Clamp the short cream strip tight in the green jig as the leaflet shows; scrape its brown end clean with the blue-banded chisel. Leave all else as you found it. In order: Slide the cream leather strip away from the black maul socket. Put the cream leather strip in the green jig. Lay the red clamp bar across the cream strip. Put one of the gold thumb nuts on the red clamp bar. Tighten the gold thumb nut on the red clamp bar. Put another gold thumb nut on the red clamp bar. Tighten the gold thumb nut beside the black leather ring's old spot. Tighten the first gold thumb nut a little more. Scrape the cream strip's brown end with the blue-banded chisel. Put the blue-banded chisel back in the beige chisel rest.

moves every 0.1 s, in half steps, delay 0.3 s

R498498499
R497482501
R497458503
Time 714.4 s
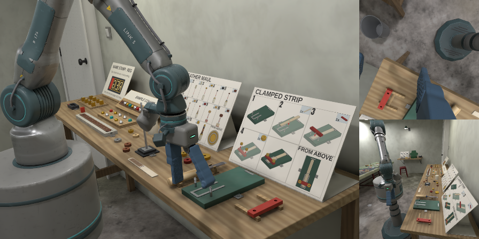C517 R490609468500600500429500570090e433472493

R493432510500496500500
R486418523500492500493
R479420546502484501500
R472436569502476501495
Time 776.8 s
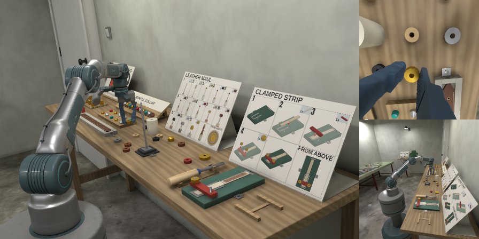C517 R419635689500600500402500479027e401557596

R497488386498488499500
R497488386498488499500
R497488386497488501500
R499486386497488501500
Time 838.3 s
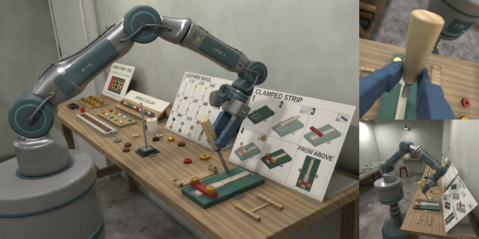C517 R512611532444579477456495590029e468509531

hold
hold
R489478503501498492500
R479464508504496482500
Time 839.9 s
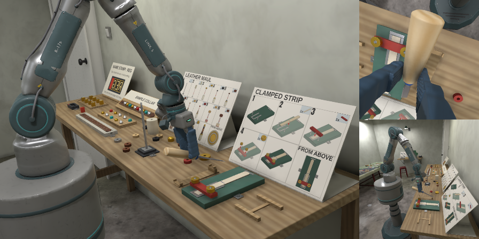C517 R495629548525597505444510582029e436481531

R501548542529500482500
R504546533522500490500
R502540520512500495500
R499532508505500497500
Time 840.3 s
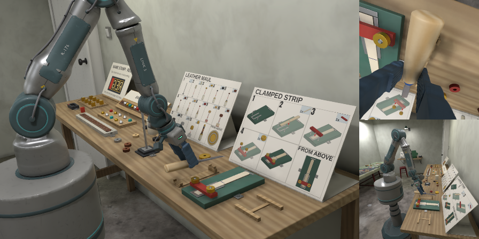C517 R495640557540588525445502583029e447489534

R497516501501500498500
hold
R498498499
hold
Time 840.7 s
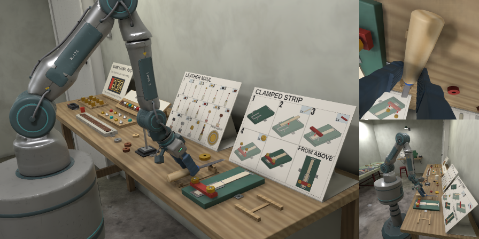C517 R495645559542586528445500583029e454495536

hold
hold
R500498500
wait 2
R498498499
hold
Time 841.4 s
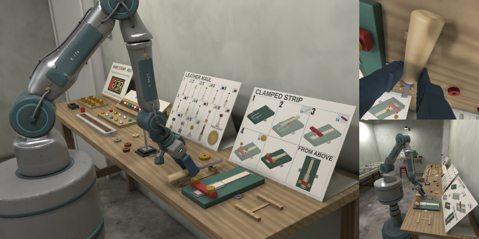C517 R496646559542586528445500583029e454496536

hold
R498504499
R500508500
R501510498499502502500
R500510500499502502516
hold
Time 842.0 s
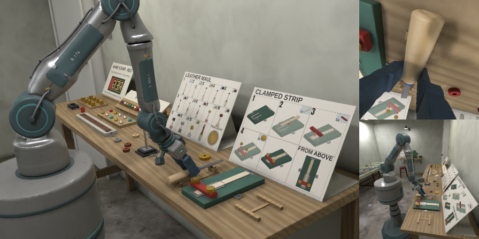C517 R496647559542586528445500583029e455497536

hold
hold
R496498499
hold
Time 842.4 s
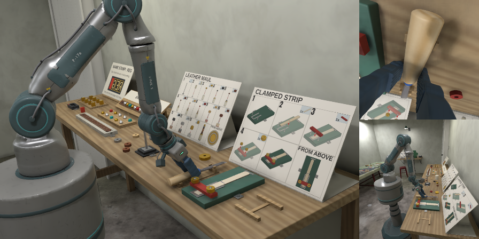C517 R496648559541587528445499584046e456498537

R496494499
R494478504501500498500
R493460508
R494438506503500497500
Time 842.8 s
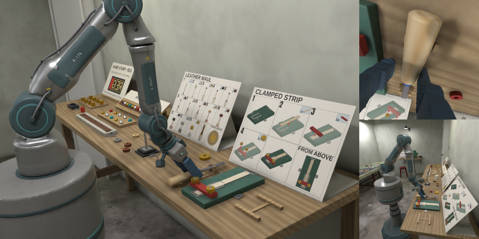C517 R496648559541587528445499584046e456498537

R497424503504500495500
R498422499504500493500
R500428500504500493500
R500442500
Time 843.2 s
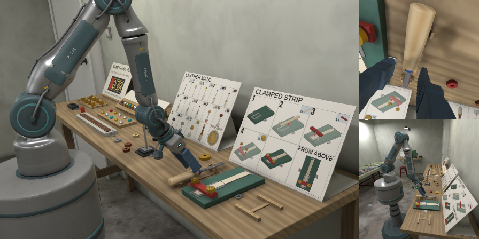C517 R495636560544585529445499584046e447488534

R499458502501500496500
R499476502
hold
hold
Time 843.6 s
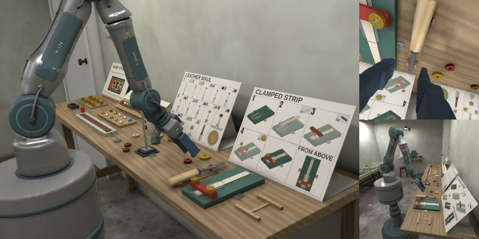C517 R496624560547583531445500584046e436480531

hold
hold
hold
hold
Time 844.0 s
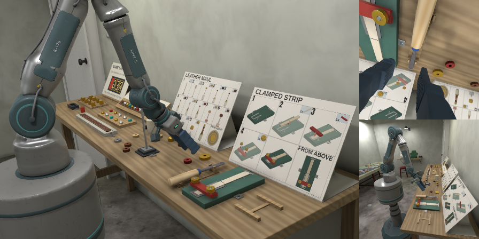C517 R496623560547583531445500584046e435480530

hold
hold
hold
hold
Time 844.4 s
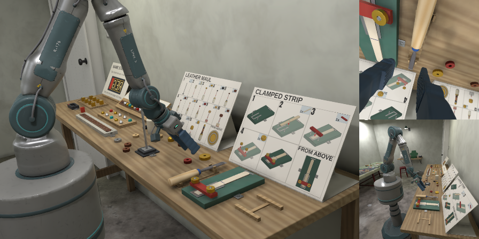C517 R496623560547583531445500584046e435480530

hold
hold
hold
hold
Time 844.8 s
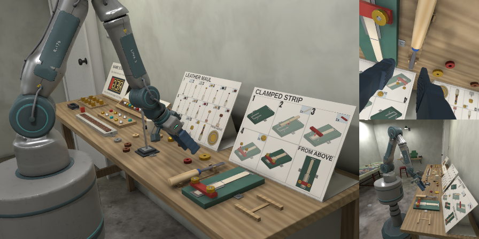C517 R496623560547583531445500584046e435480530

done
